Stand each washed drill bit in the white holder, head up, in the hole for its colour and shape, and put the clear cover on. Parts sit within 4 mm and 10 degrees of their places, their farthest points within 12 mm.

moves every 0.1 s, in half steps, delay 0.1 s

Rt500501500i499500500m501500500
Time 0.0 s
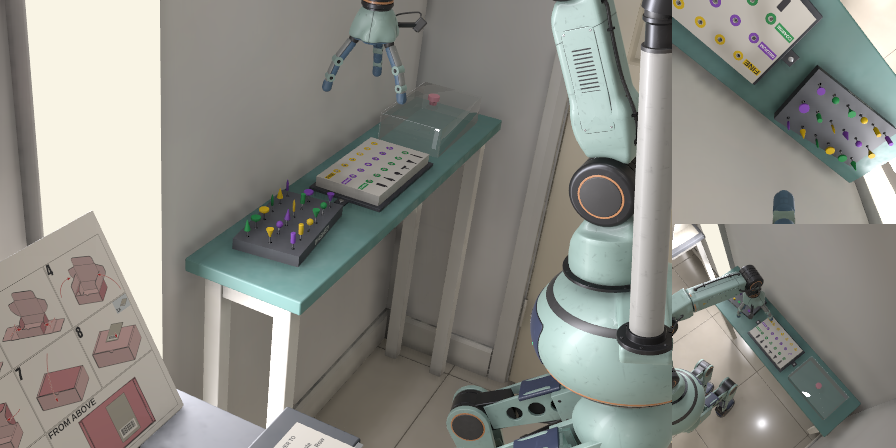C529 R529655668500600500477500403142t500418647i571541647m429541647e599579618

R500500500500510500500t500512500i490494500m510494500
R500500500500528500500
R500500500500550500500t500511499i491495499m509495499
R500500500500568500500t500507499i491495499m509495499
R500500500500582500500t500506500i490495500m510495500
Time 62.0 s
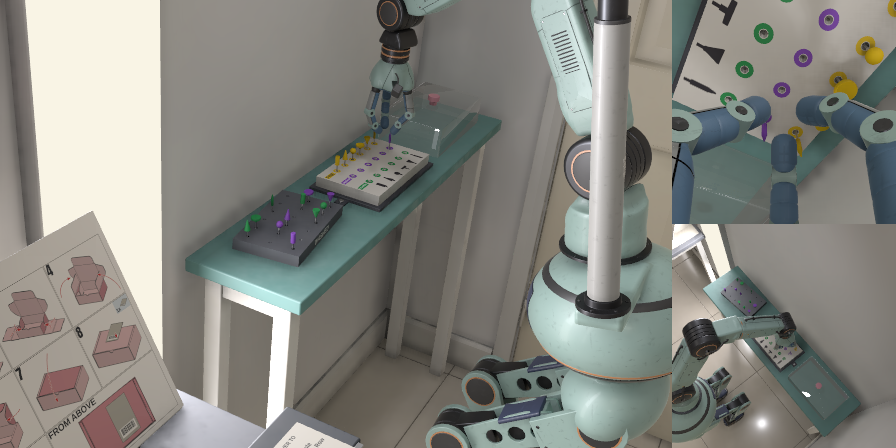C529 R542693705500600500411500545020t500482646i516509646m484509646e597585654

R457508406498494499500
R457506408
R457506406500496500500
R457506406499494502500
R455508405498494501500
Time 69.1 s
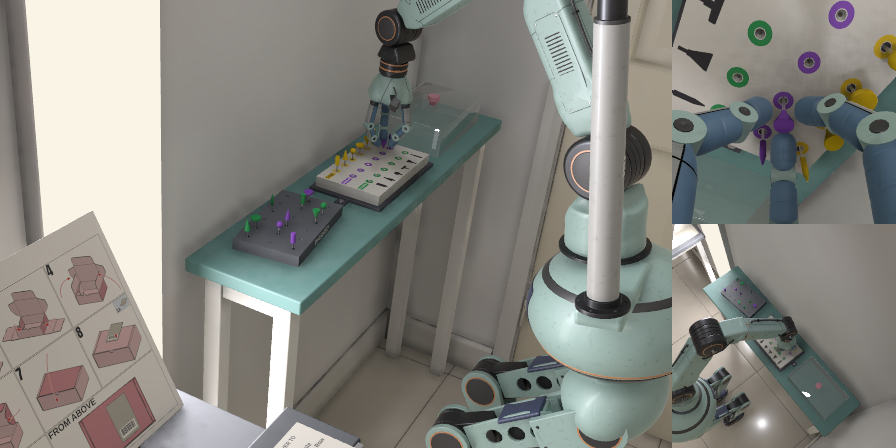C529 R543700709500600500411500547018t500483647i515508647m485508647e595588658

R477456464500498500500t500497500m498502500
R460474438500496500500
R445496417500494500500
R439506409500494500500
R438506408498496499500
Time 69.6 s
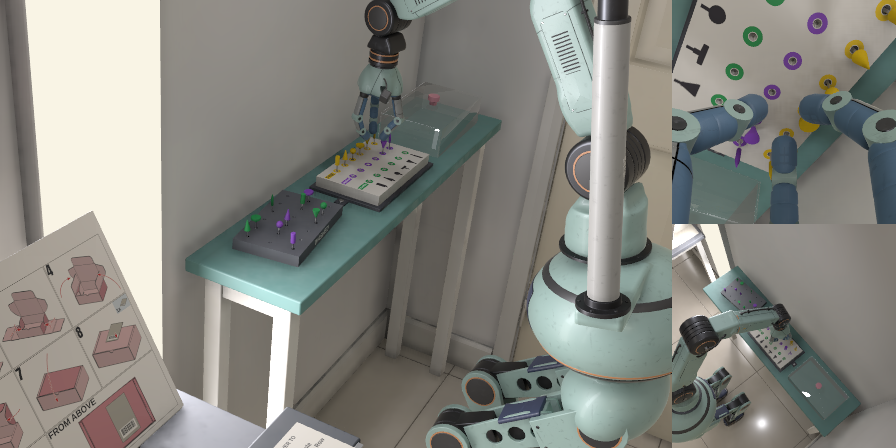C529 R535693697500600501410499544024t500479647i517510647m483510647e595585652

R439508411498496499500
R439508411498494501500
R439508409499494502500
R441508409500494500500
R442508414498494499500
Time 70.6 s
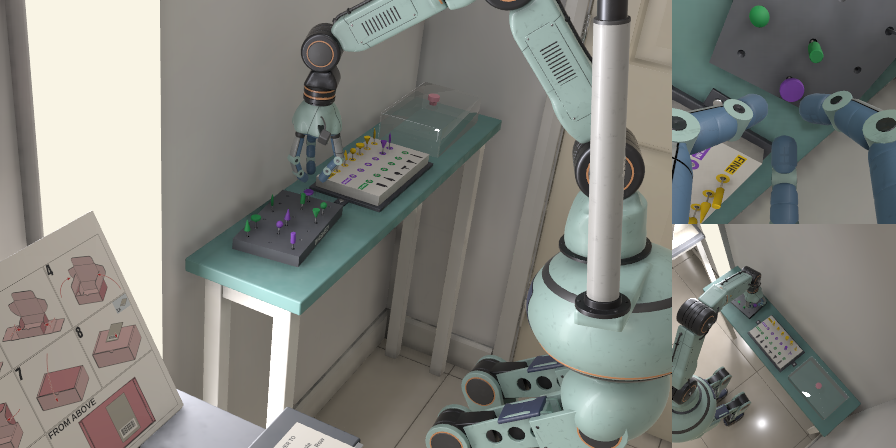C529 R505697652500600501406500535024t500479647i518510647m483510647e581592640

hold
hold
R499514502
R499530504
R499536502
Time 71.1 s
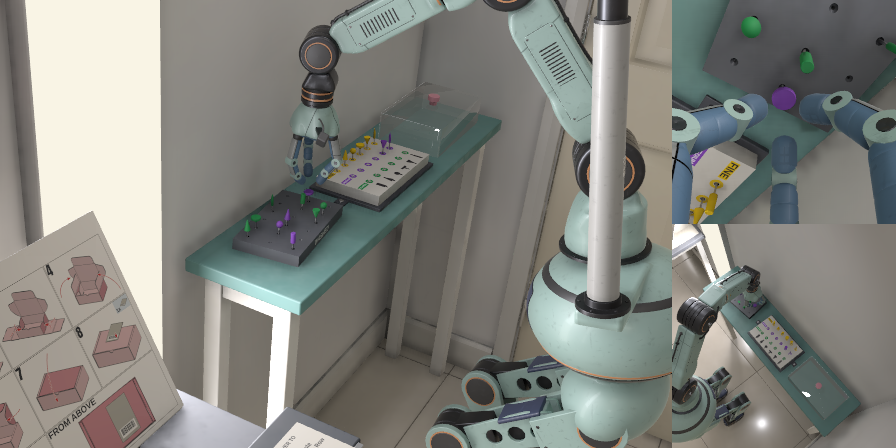C529 R504697651499600500406499534024t500479647i518510647m483510647e580592640

R500532500
R500522500
R500510500
hold
hold
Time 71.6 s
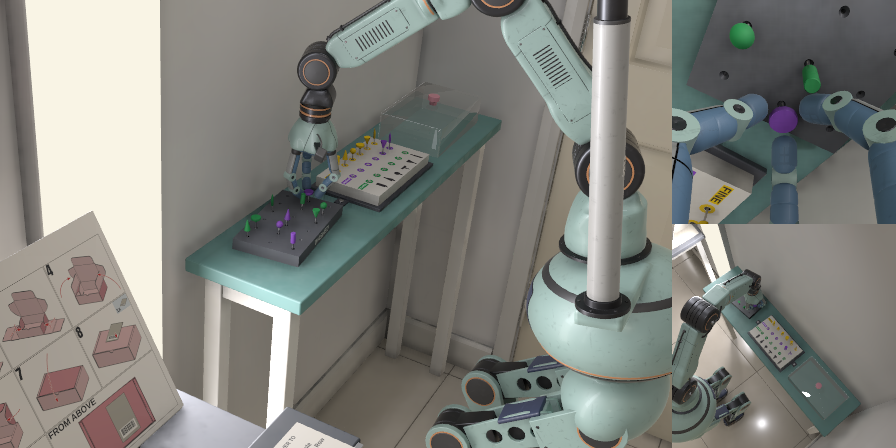C529 R504705651499600500406499534024t500479647i518510647m483510647e577595640

Rt500506500i495497500m505497500
hold
Rt500506500i495497500
Rt500504500i494497500m505497500
Rt500504498i495497497m504497497
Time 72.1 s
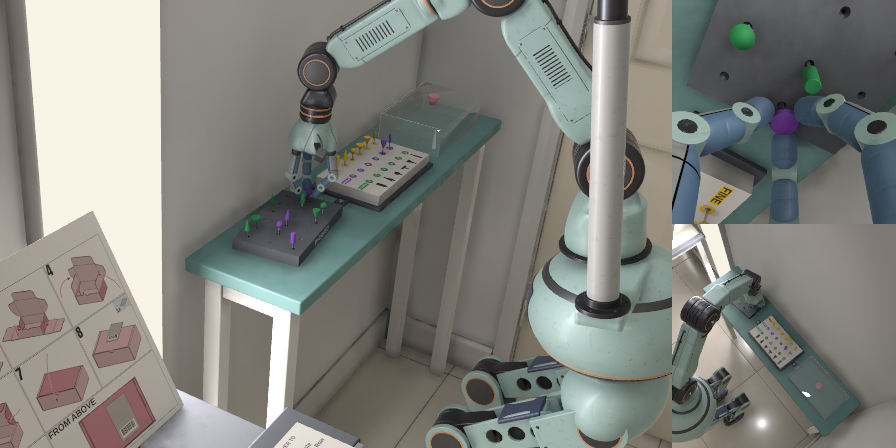C529 R504705651499600500406499534016t500484647i514508648m486508647e577595640

Rt500505497i493496496m506496496
hold
R500490500i495497497
R500474500
R502452501500502500500
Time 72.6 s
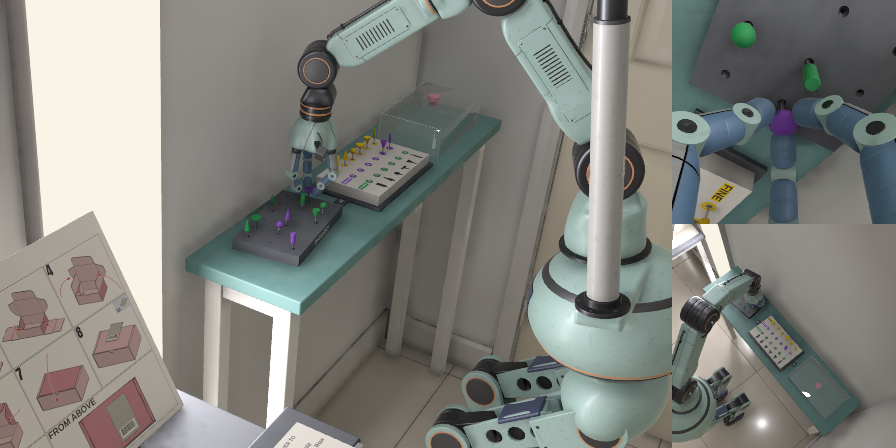C529 R504703651499600500406499534014t500485647i513508647m486507646e577594640

R505436506
R521436529500504500500
R538448555500506500500
R551472574
R557492582501504498500
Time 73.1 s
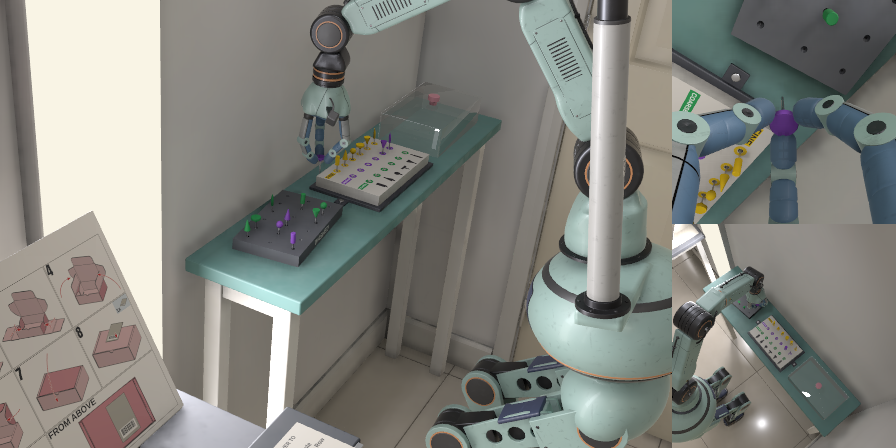C529 R510689660499600500407499538014t500485647i513508647m486507646e586588641

R556498584501506498500
R556500584500506500500i495496497m506498498
R558500584500506500500
R558500584
R556502584501504498500
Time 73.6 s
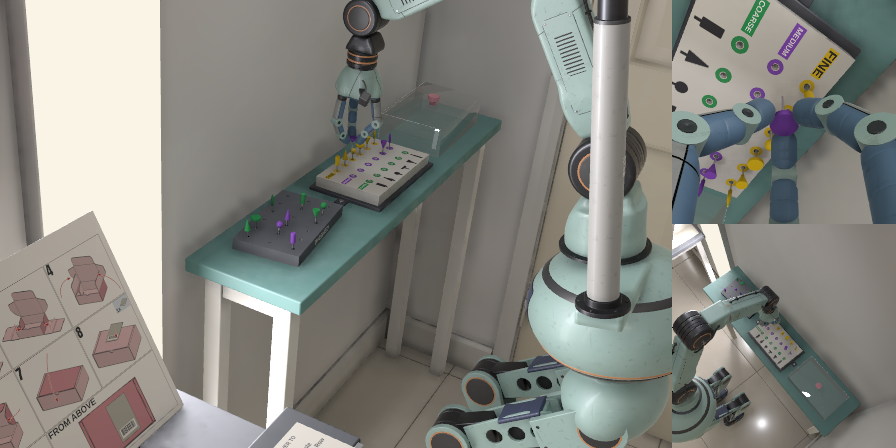C529 R525688681499600500409499542015t500485647i513508647m486508647e594585646

R555504581502506499500
R548518569502506499500
R536532553
R518536530500502500500
R505532510500502500500
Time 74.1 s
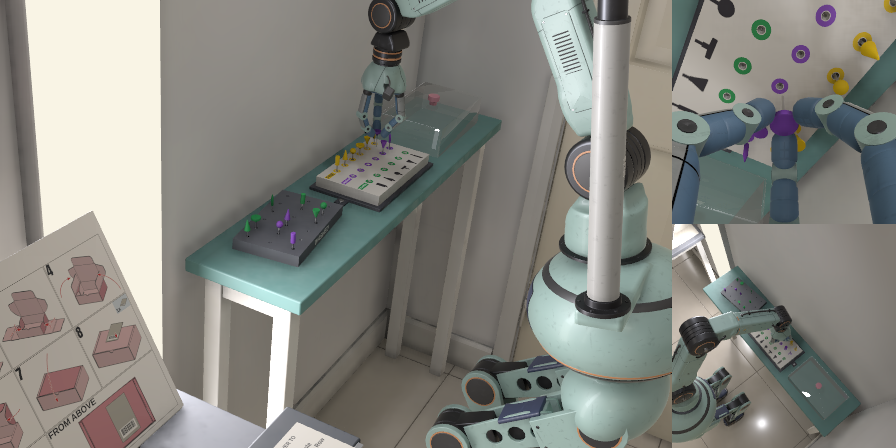C529 R539693701500600500411500546015t500485647i513508647m487508647e597585653

R500518500
R501506498
hold
hold
R498510501
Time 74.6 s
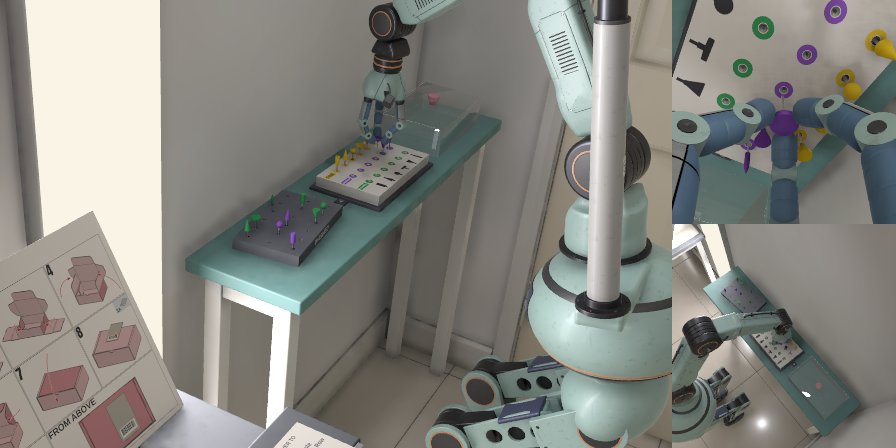C529 R539696702500600500411500546015t500485647i513508647m487508647e595586654

R497520503
R499524502
R500522500
R501518498
R501516498t500503499i496497498m505498498
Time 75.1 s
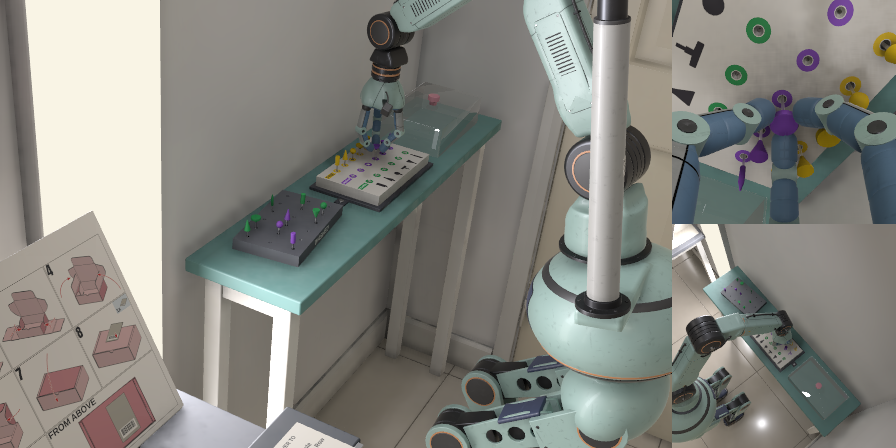C529 R539701702500600500411500546015t500485647i513508647m487508647e593588656

R500510500t500501499i499499499m502499499
Rt500499500i501501500m499501500
Rt500497500i503502500m497502500
Rt500496500i503502500m497502500
Rt500497500
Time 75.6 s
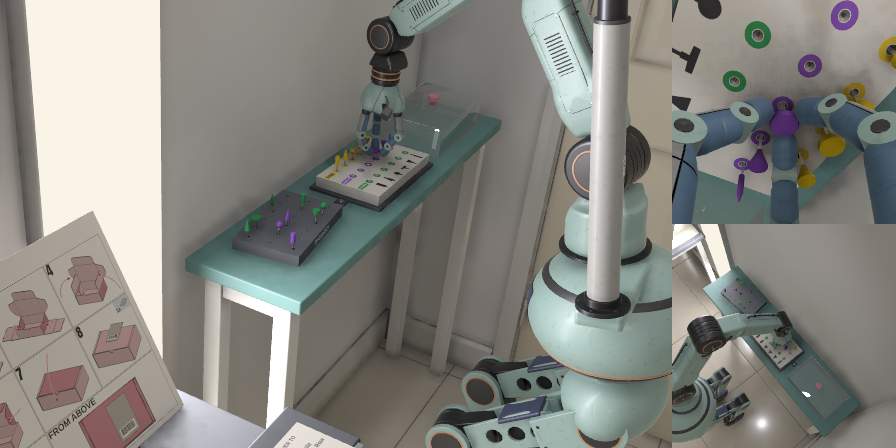C529 R539703702500600500411500546018t500483647i515509647m485509647e593589656

hold
Rm499500500
R500498500
R500488500
R499474498t500501500i499499500m501499500
R496456493t500504499i495497498m506497498
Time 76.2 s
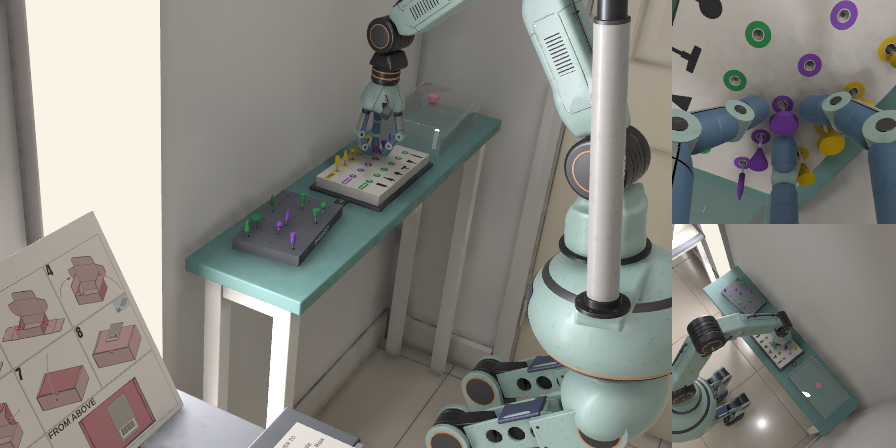C529 R539702702500600500411500546023t500480647i517510647m483510647e593588656

R491448481t500501500i499500500m501499500
R475462451t500504499i496497498m504497498
R458484423500498500500t500499501i501501501m499501501
R449500412500496500500
R450504410500496500500t500498500
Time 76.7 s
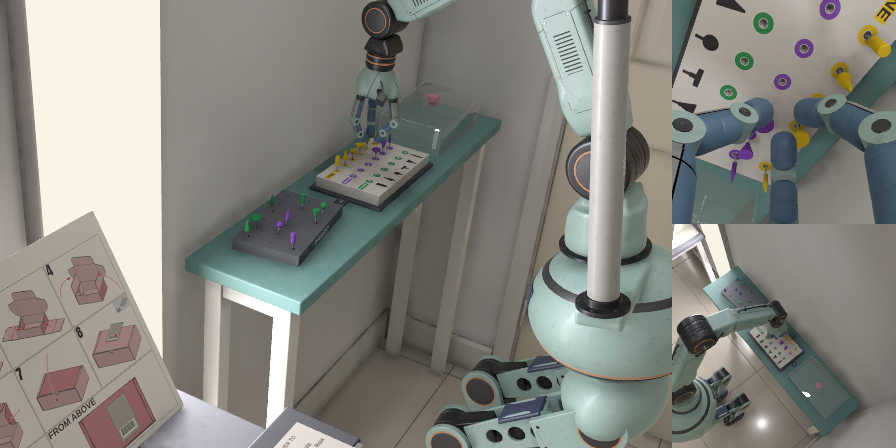C529 R533693692499600501411499546015t500484646i514508646m486508646e596585650

R450506410498496499500
R452506410498496499500
R452506410500496500500
R450504410499496502500
R449504412498496501500
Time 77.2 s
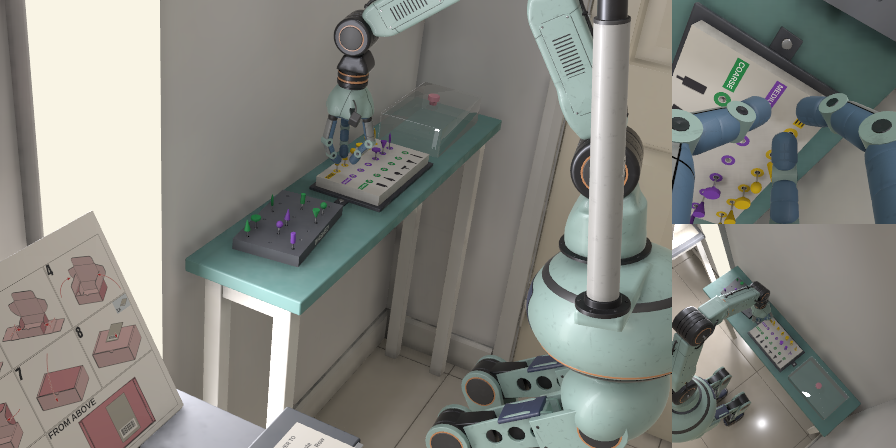C529 R520694667500600501409500542019t500482646i515509647m485509647e590586643

R451506412498496499500
R451506412500496500500
R450506410499496502500
R450506410498496501500
R451506412498496499500
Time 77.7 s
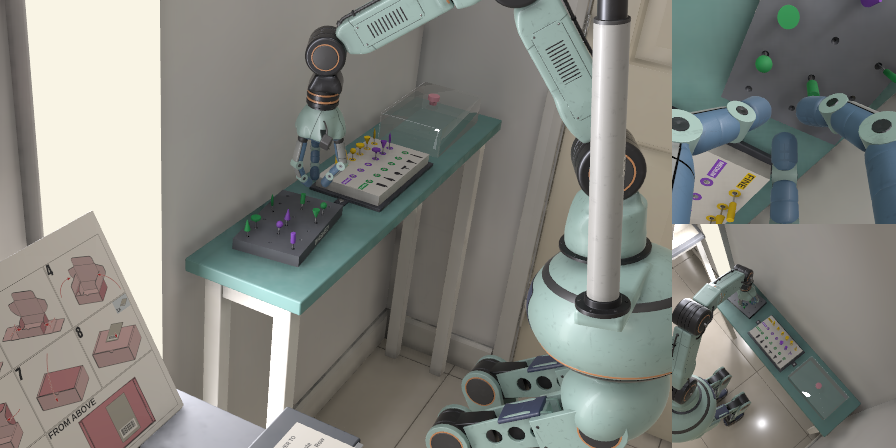C529 R507695644500600501408500539019t500482646i515509647m485509647e582590636

R454504417500496500500
R456504422499496502500
R466504438498496501500
R476502455498496501500
R488502478
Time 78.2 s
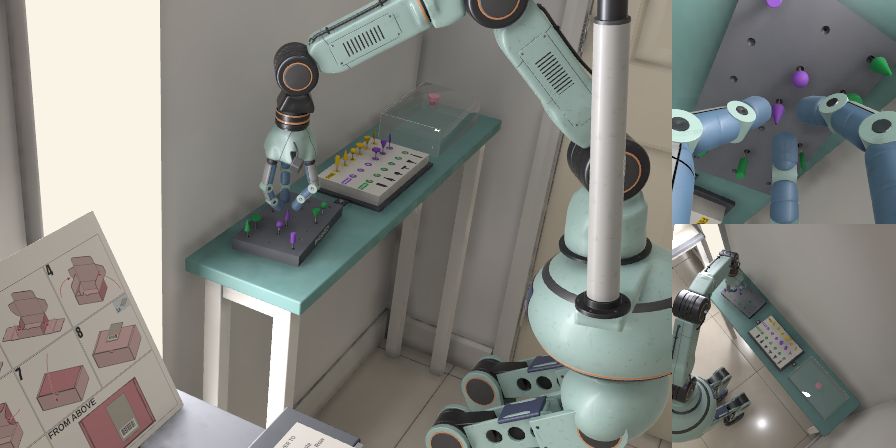C529 R493697620500600501406500535019t500482646i515509647m485509647e572597628

hold
hold
hold
R499514502
R498530501
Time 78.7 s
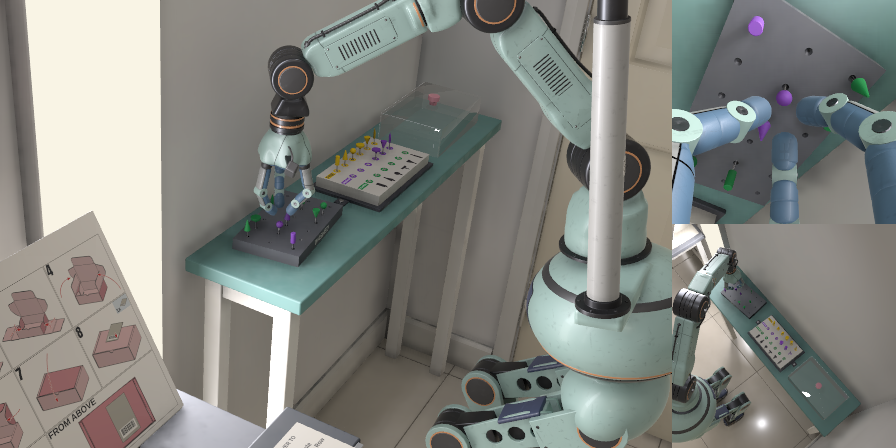C529 R492697617499600500406499535019t500482646i515509647m485509647e571598627

R498536501
R498532501
R500522500
R500512500
hold
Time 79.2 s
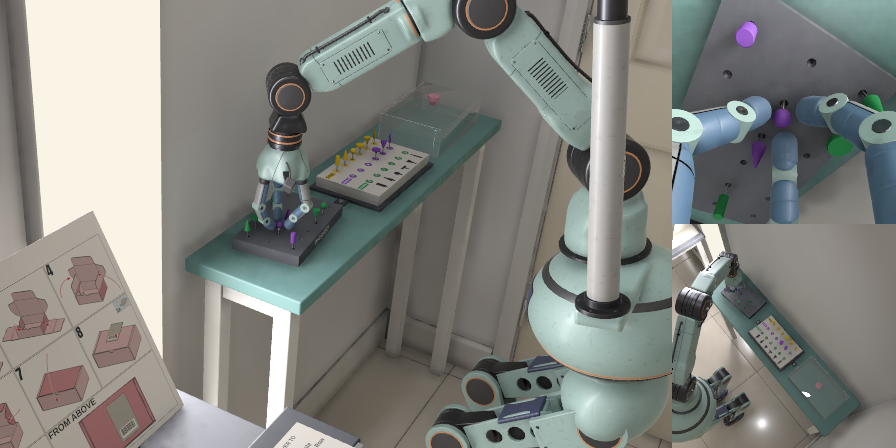C529 R491705618500600500406500535019t500482646i515509647m485509647e568601627

hold
Rt500504501i496497500m505497500
hold
Rt500505500i495497500m505497500
Rt500506500i495497500m505497500
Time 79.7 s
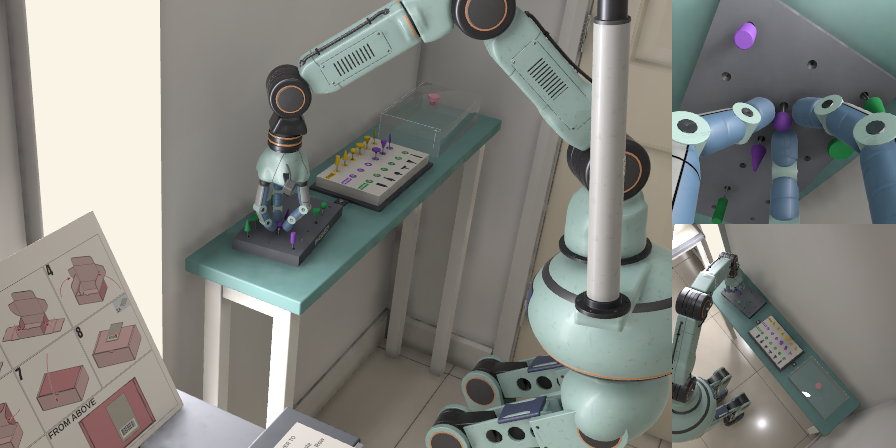C529 R492705618499600500406499535014t500484647i513507647m488507647e568601627

Rt500506500i495497500m505497500
Rt500503498i496498497m504497497
R500498500t500504497i493496495m507496495
R500488500
R500472500i494496497m506497497
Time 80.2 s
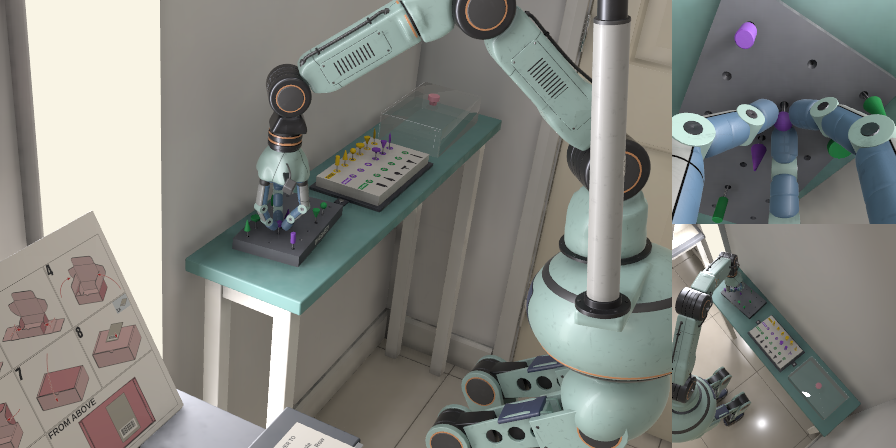C529 R492705618500600500406500535008t500487647i511506647m491506647e568601627

R502450501m505497497
R504434507500502500500
R519438535
R537452563501504498500
R548474583501504498500
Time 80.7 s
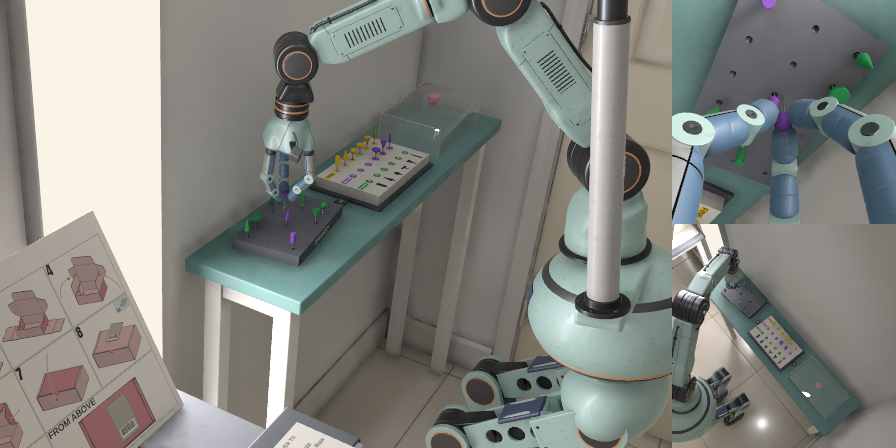C529 R494691623499600500407499536008t500487647i511506647m491506647e574595629

R550492590500504500500
R552500591500504500500
R552500593500504500500
R552500591502504499500
R552500591502504499500
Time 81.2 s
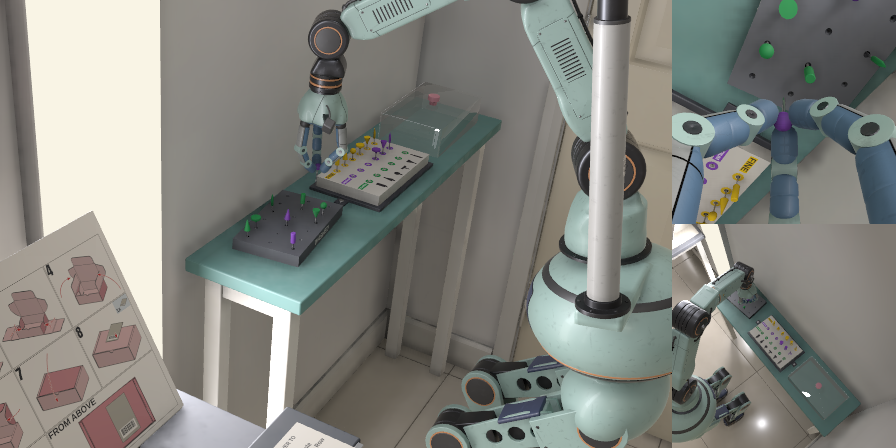C529 R509688648499600500408499540008t500487647i511506647m491506647e586587637

R550500590501504498500
R550500590500504500500
R552500591502504501500
R552500591502504499500
R552502593501504498500
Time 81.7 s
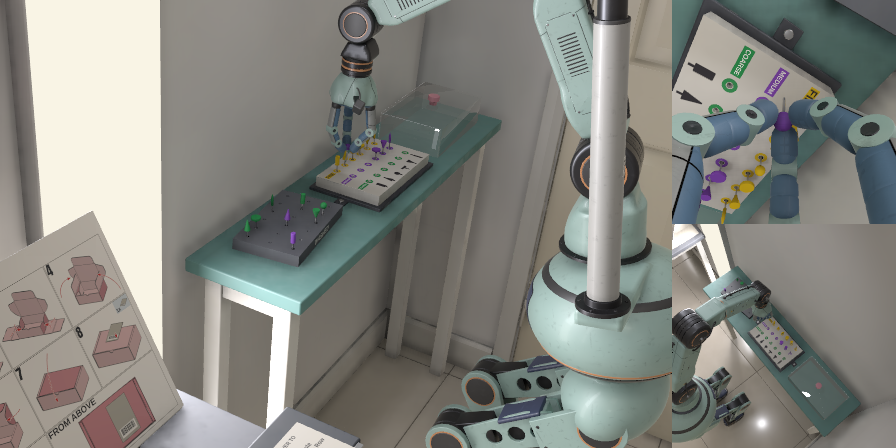C529 R523688673499600500410499543008t500487647i511506647m491506647e594584644

R548504590501504498500
R542518577502504501500
R534532560502504501500
R519536533
R505532512
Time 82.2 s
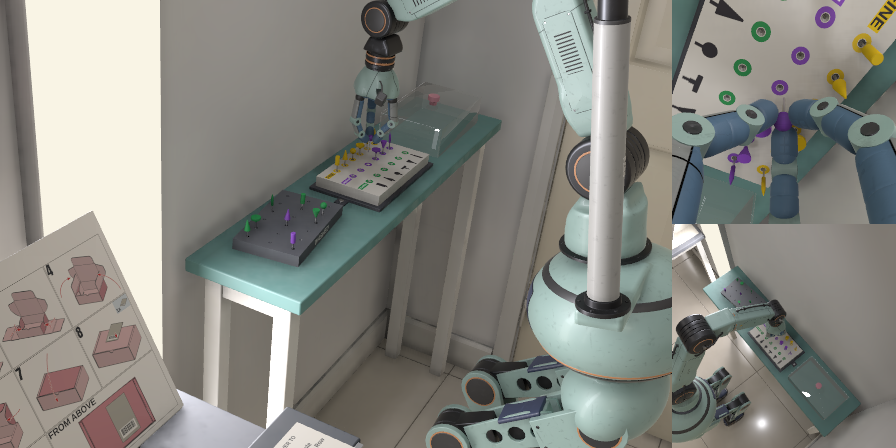C529 R535693694499600500411499546008t500487647i511506647m491506647e596585650

R500520500
hold
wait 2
R500500500
hold
R500504500
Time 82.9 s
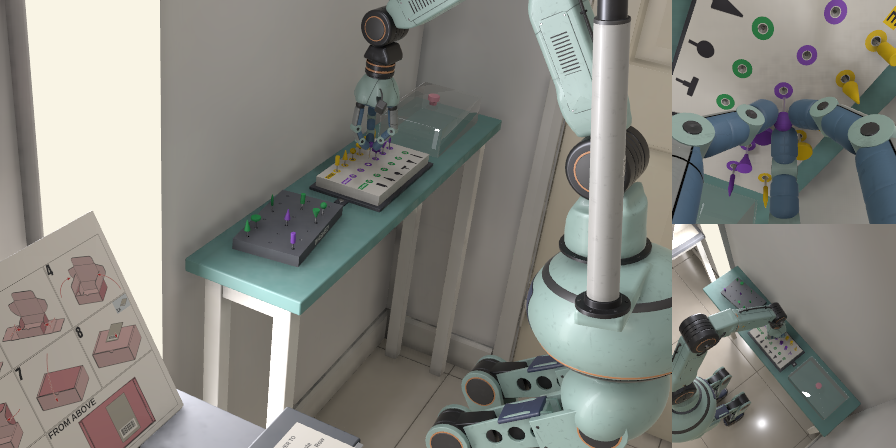C529 R535697694499600500411499546008t500487647i511506647m491506647e595586651

R500514500
R500520500
R500522500
R500522500
R500520500
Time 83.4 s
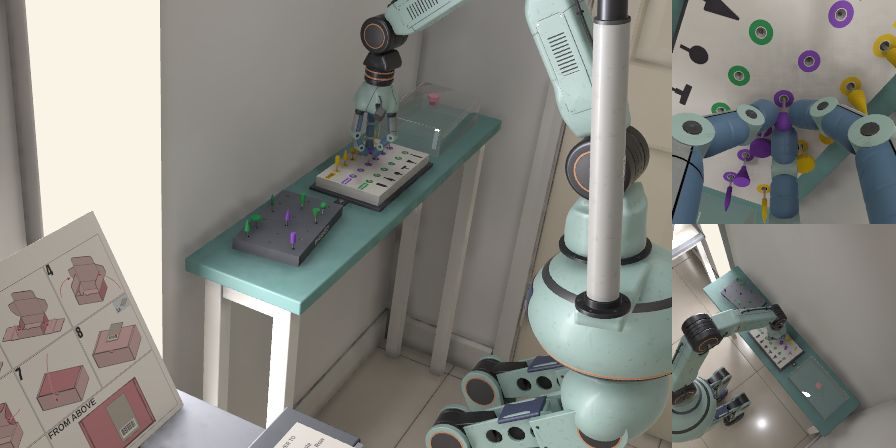C529 R535701694499600500411499546008t500487647i511506647m491506647e593587652

R500514500t500502499i497498498m502499499
Rt500499500i499500500m501500500
Rt500498500i502501500m498501500
Rt500496500i504502500m496502500
hold
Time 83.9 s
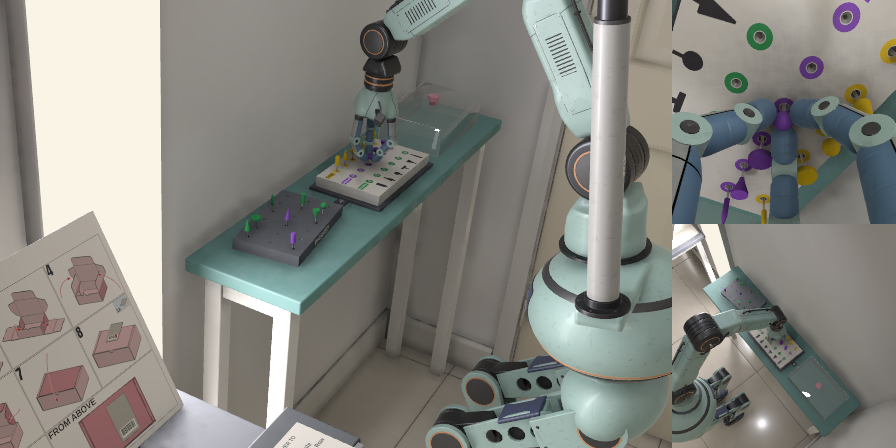C529 R535703694499600500411499546011t500485647i512507647m489506647e592588653

Rm497502500
Rm498501500
hold
R500494500
R500480500t500501500
R497462495t500502500i499500500
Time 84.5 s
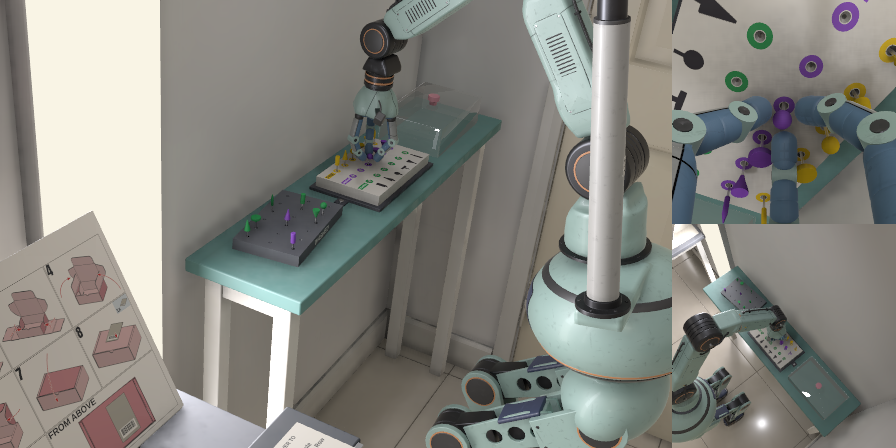C529 R535702694499600500411499546018t500482647i515508647m486508647e592588653

R490448485
R477454460
R460476432500496500500
R449498414501494498500
R444506408
